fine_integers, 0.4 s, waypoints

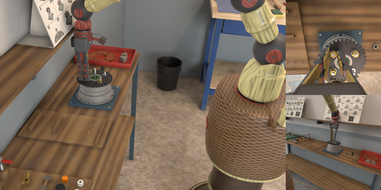R 724 17 126, 0 -1 -100, -1 -100 1, 21. Base. Camera 373 1166 800, 7 -84 -54, -99 -12 6
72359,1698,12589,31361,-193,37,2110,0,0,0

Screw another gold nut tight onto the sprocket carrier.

72378,1664,12435,31352,-717,72,1075,0,-1,-2
